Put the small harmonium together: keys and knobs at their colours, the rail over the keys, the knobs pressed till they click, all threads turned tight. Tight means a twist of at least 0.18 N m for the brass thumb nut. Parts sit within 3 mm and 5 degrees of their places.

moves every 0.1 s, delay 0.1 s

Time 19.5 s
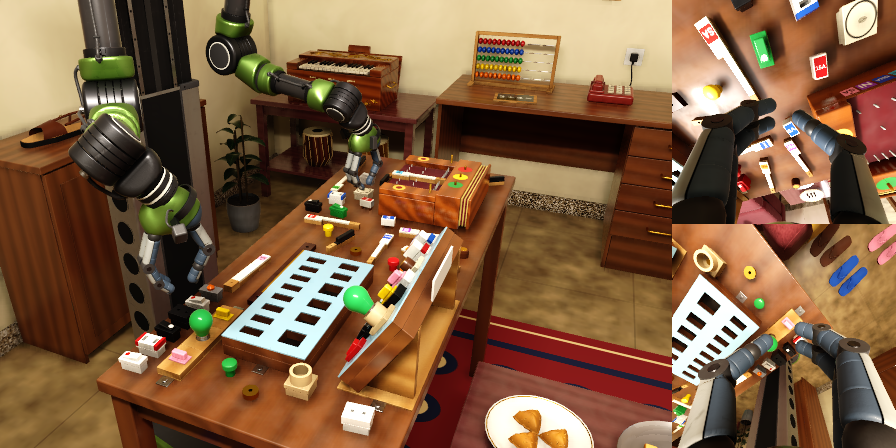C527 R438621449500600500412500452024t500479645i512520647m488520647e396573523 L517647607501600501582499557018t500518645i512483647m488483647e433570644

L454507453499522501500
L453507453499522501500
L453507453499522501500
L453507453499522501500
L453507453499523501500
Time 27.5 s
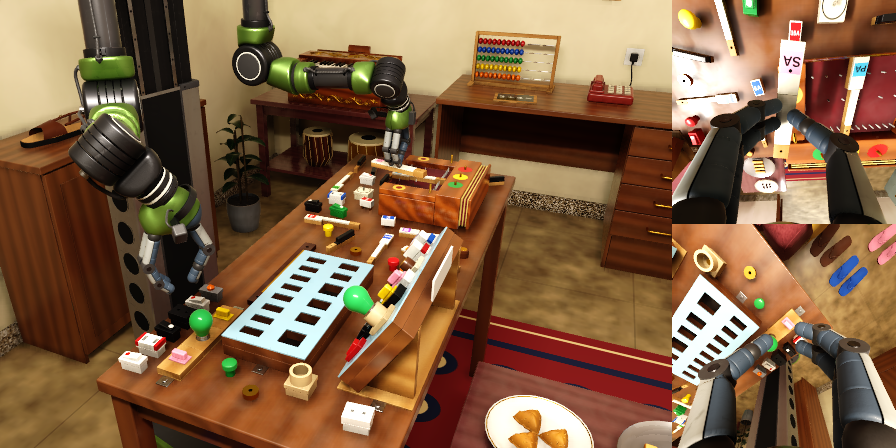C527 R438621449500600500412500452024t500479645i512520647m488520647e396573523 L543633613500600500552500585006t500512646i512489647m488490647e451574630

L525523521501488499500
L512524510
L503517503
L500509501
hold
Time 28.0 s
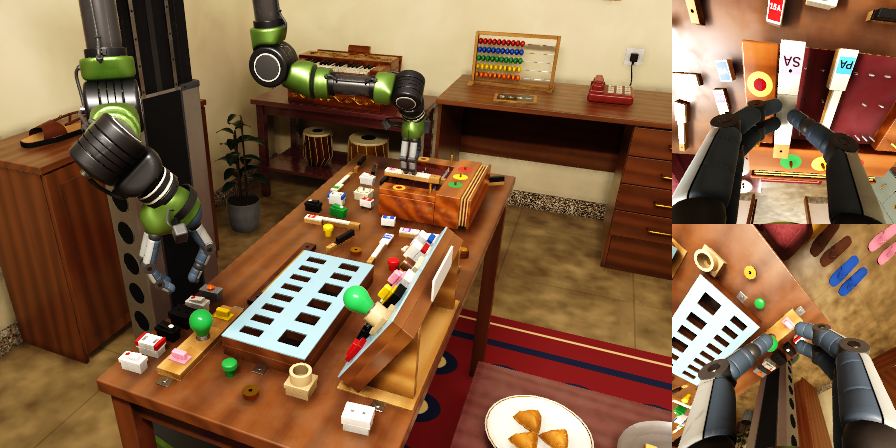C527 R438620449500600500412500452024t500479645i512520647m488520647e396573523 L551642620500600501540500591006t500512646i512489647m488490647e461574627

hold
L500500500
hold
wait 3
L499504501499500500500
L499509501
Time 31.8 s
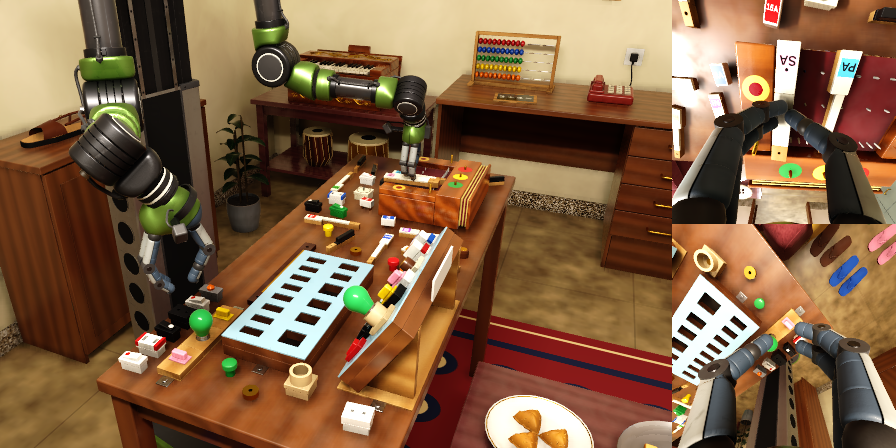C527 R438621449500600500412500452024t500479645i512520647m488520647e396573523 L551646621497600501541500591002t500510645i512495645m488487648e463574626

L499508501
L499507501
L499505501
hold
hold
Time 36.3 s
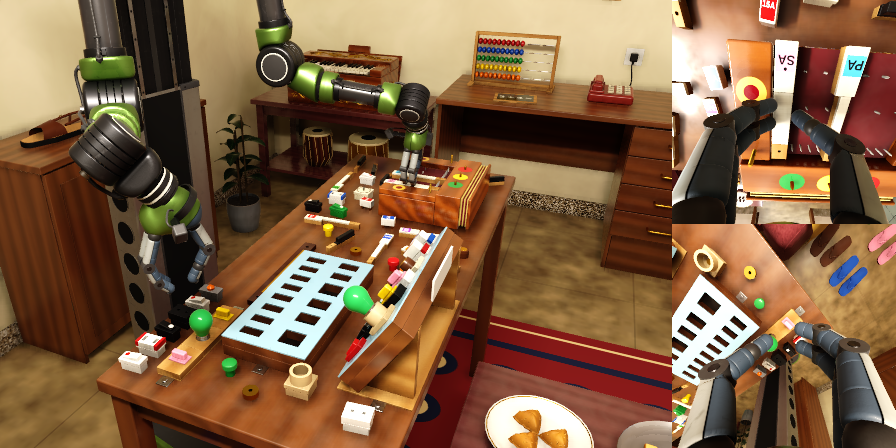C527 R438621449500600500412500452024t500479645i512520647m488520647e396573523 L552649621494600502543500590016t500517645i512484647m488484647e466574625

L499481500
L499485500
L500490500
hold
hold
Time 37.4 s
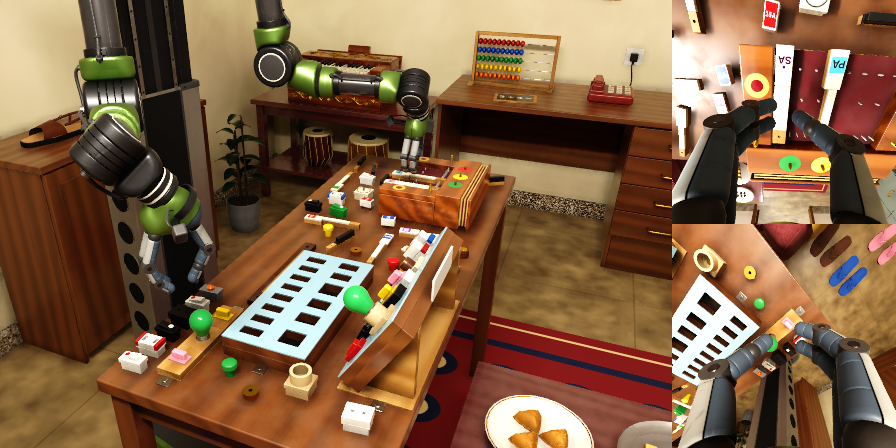C527 R438621449500600500412500452024t500479645i512520647m488520647e396573523 L552640622495600502543500590017t500518645i512484647m488484647e464574626

L510497553500493499500
L511502560500492498500
L511506563500492498500
L511508563500492498500
L511508563500492498500
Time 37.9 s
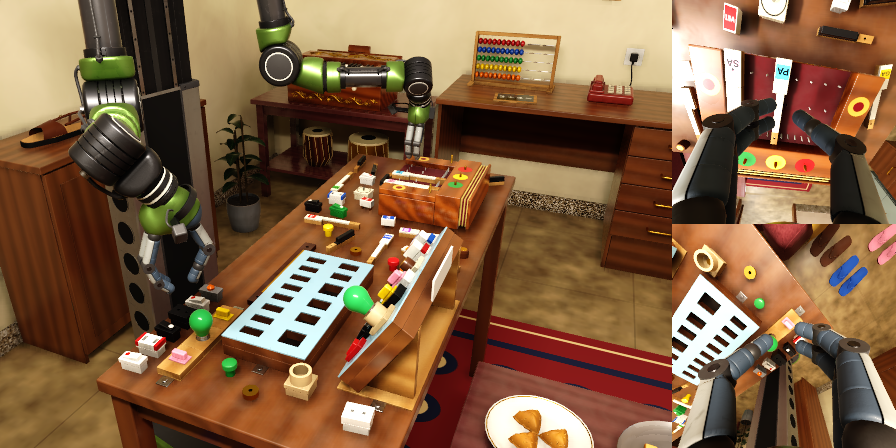C527 R438620449500600500412500452024t500479645i512520647m488520647e396573523 L556638643496600501534500594018t500518646i512483647m488483647e467574628

L511508563500492498500
L510509563500492498500
L511510563500492498500
L511514562501492498500
L510519558501493499500
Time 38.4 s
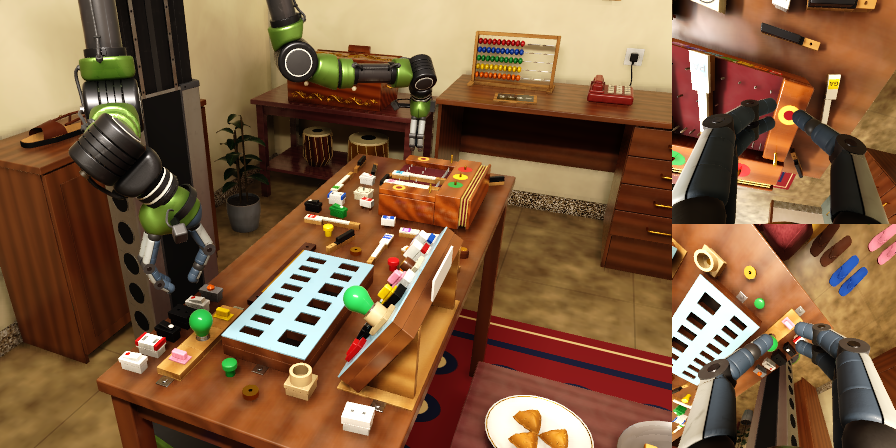C527 R438620449500600500412500452024t500479645i512520647m488520647e396573523 L561642670498600500522501598018t500518646i512483647m488483647e476572633

L508528549501494499500
L506534538500495499500
L503534524
L501528512
L500518504
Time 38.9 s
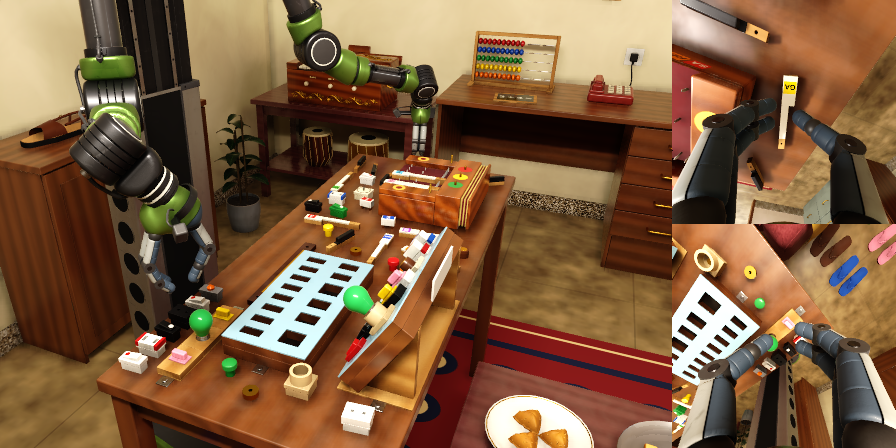C527 R439620450500600500412500452024t500479645i512520647m488520647e396573523 L566654690499600499513501599018t500518646i512483647m488483647e489567642

L499508501
hold
L499500500
hold
hold
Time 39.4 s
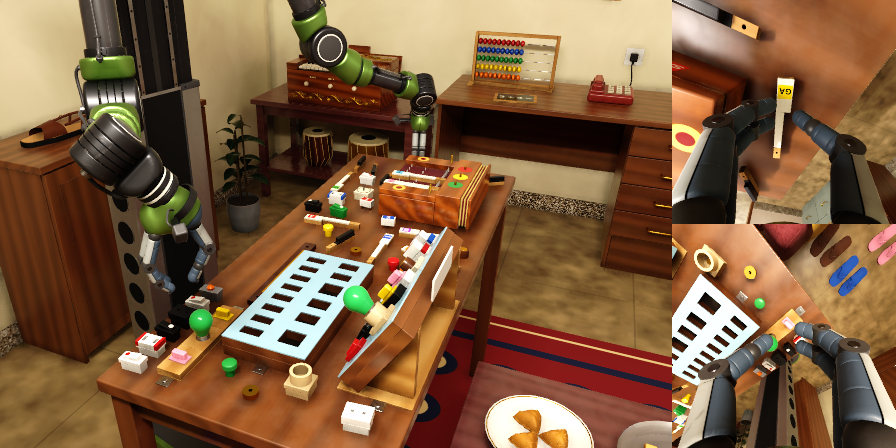C527 R438620449500600500412500452024t500479645i512520647m488520647e396573523 L566659691500600500513500599018t500518646i512483647m488483647e492566643

hold
hold
hold
L498498499
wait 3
L499506501
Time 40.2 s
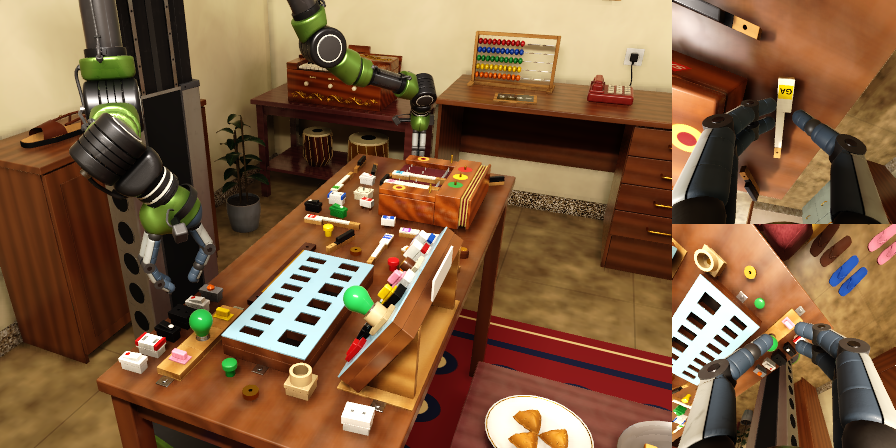C527 R438620450500600500412500452024t500479645i512520647m488520647e396573523 L566659691500600500513500599018t500518646i512483647m488483647e492566643

L499512501
L499517501
L499518501
L498517501
L499513501
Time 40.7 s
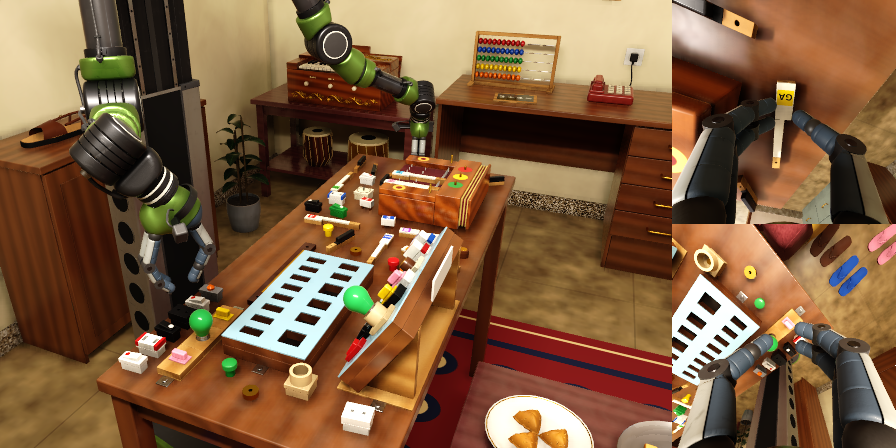C527 R439620450500600500412500452024t500479645i512520647m488520647e396573523 L566665691499600500513500599018t500518646i512483647m488483647e495564645

hold
L499502500
hold
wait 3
Lt500495500i500506500m500505500
hold
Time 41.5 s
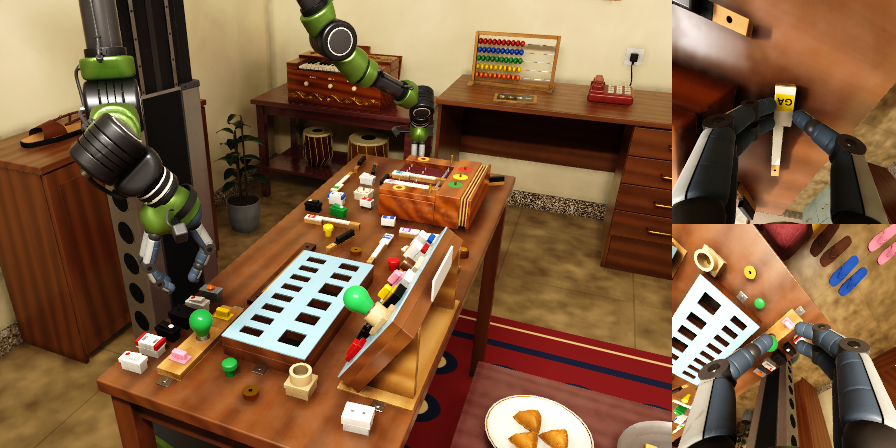C527 R438620450500600500412500452024t500479645i512520647m488520647e396573523 L565668691500600500513500599018t500518646i512483647m488483647e498562646

Lt500495500m500505500
Lt500495500i500501500m500506500
Lt500495500m500506500
Lt500495500m500506500
Lt500500499m500507499
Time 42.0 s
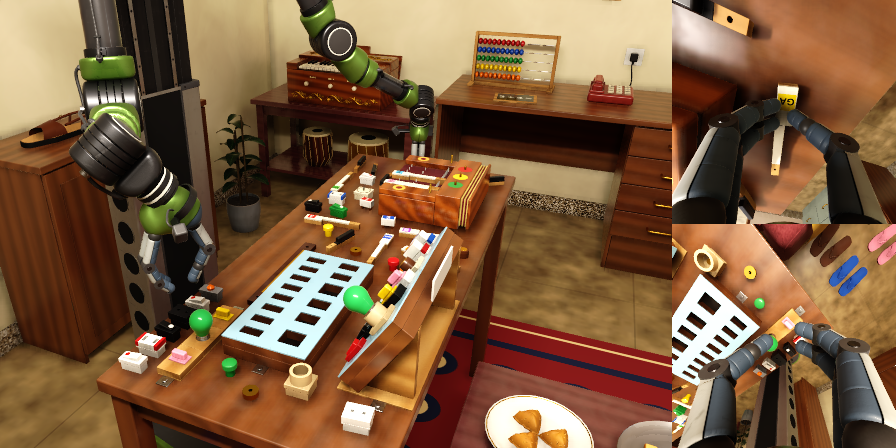C527 R438620449500600500412500452024t500479645i512520647m488520647e396573523 L565668691500600500513500599007t500512646i512488647m488489647e498562646

L499501500t500496498i500503499m500504498
Lt500493497i500506498m500506497
Lt500491497i500507498m500506497
Li500505498m500507497
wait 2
L499495500
L499490500
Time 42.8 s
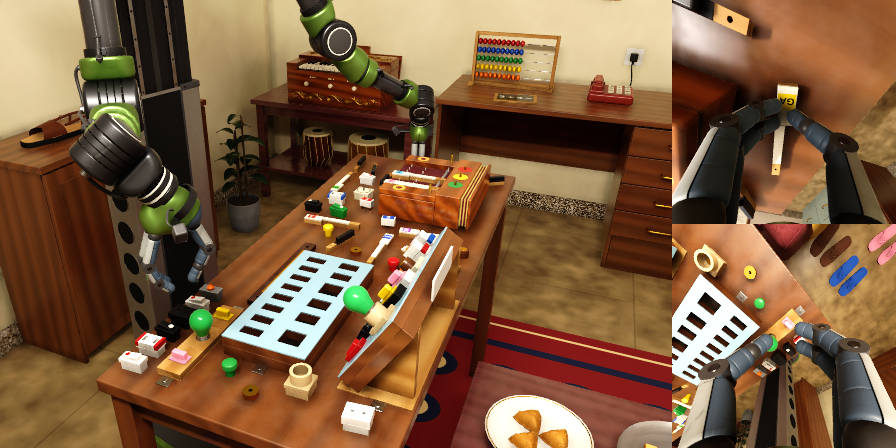C527 R438620449500600500412500452024t500479645i512520647m488520647e396573523 L565668691500600500513500599006t500512646i512489647m488489647e498562646

L499485500
L499484500
L498489500
L499493500
hold
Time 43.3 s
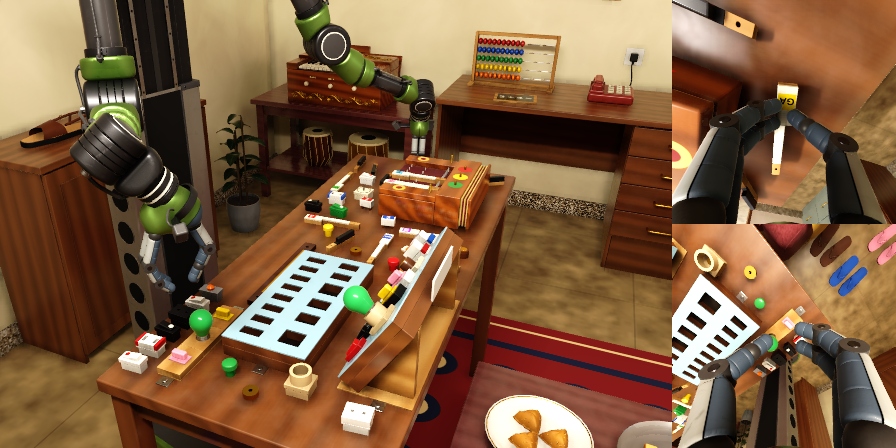C527 R438620450500600500412500452024t500479645i512520647m488520647e396573523 L565663691500600500513500599006t500512646i512489647m488489647e494565644

hold
hold
L499490500
L499479500
L499464500
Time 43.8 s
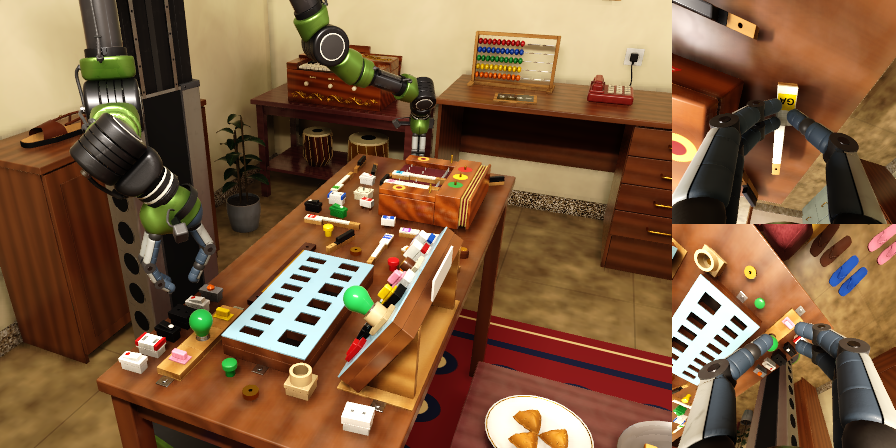C527 R439620450500600500412500452024t500479645i512520647m488520647e396573523 L566661691500600500513500599006t500512646i512489647m488489647e493565644

L498453498
L496447492500501499500
L494446483500503499500
L490452470500506500500
L487462458500509500500
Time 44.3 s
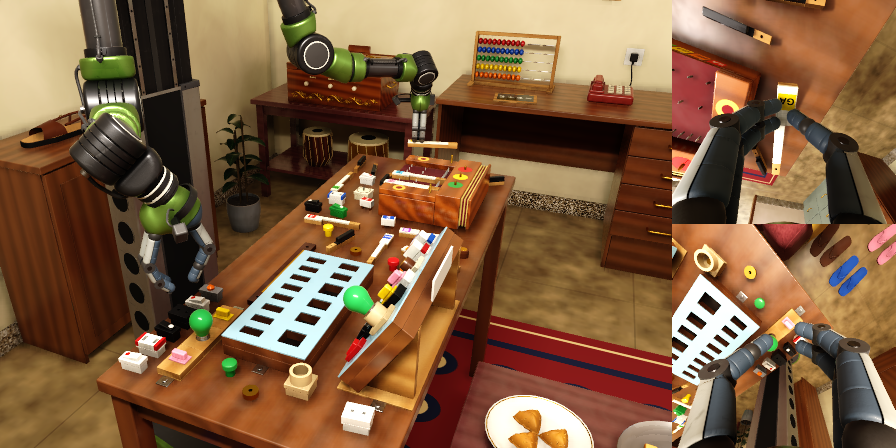C527 R438620450500600500412500452024t500479645i512520647m488520647e396573523 L565640688501600500515500599006t500512646i512489647m488489647e484569639

L484476448500511500500
L482487443500512500500
L482496441499512500500
L482502442499512500500
L484512449499511500500
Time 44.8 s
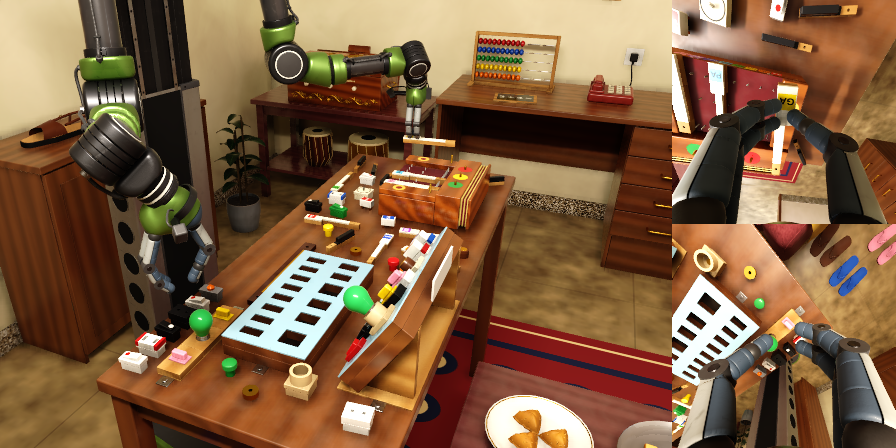C527 R438621449500600500412500452024t500479645i512520647m488520647e396573523 L558632665501600500531499595006t500512646i512489647m488489647e469573631

L487520459499509500500
L492524475
L496523489
L499516498
L499509501500500500500
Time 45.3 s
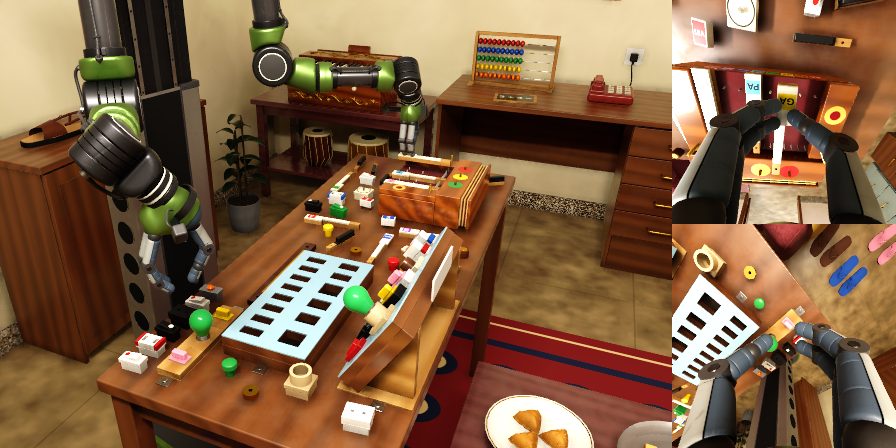C527 R438621449500600500412500452024t500479645i512520647m488520647e396573523 L554641651500600500540500592006t500512646i512489647m488489647e461574628

L499503501
hold
hold
hold
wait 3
L499505501
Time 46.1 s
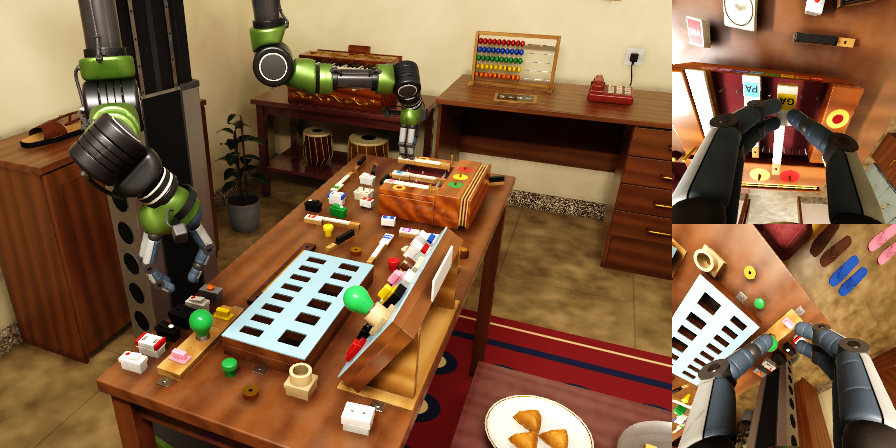C527 R438620449500600500412500452024t500479645i512520647m488520647e396573523 L554642651500600500540500592006t500512646i512489647m488489647e461574628

L499510501
L499513501
L499512501
L499510500
L499508500
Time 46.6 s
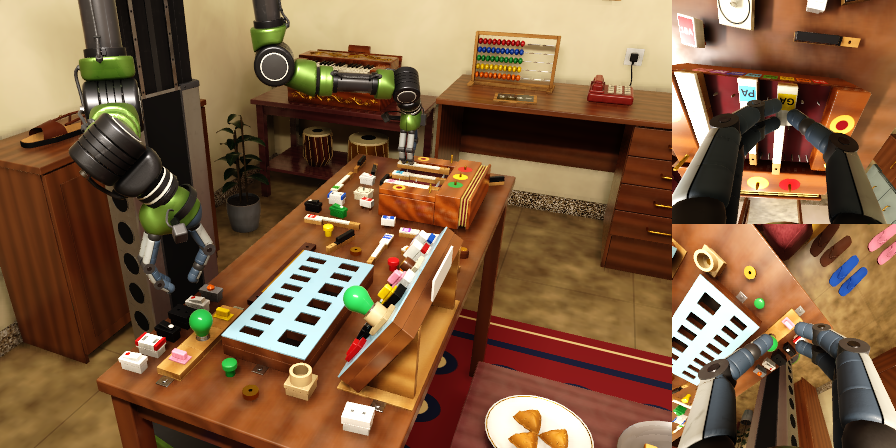C527 R438620449500600500412500452024t500479645i512520647m488520647e396573523 L553647651500600500540500592006t500512646i512489647m488489647e462574628

L499507500
L499507501
hold
hold
L500500500
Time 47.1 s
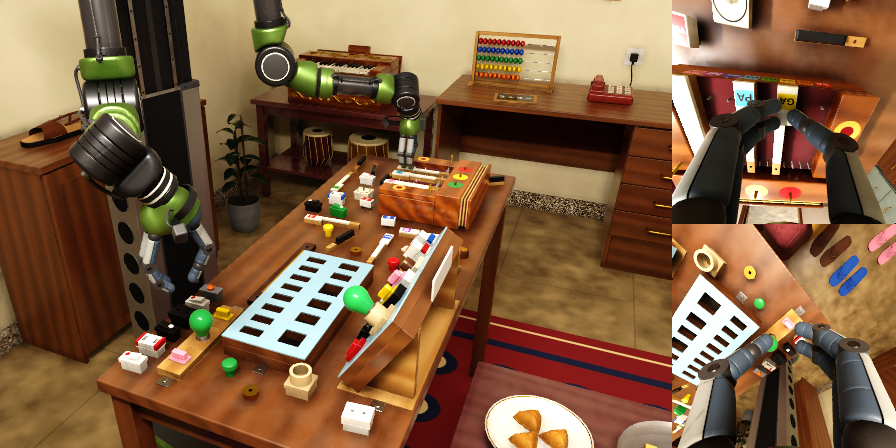C527 R438620449500600500412500452024t500479645i512520647m488520647e396573523 L553650651500600500540500592006t500512646i512489647m488489647e462574628

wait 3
Lt500493497i500504498m500506497
Lt500498498i500500499m500501498
Lt500504499i500496500m500496499
Lt500506500i500494500m500494500
Lt500507500m500494500
Lt500504500
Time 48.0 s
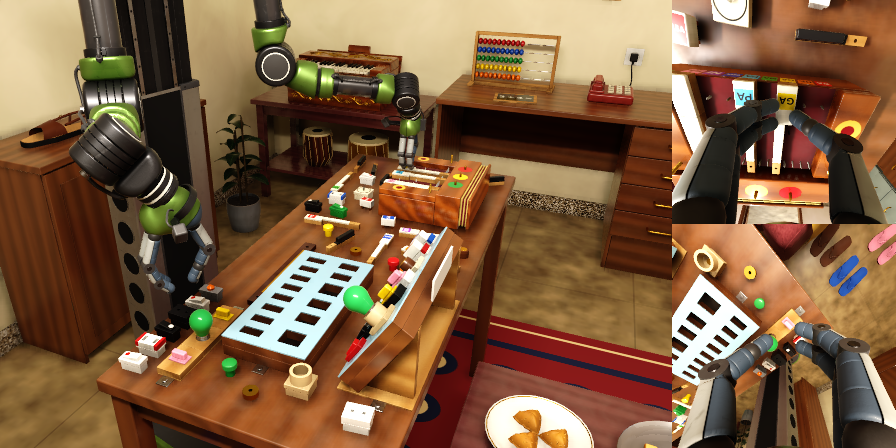C527 R438620449500600500412500452024t500479645i512520647m488520647e396573523 L554650651500600500540500592013t500516645i512485647m488486647e462574628

hold
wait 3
L498495501
L496486501500498500500
L489483502500491500500
L476487504500480500500
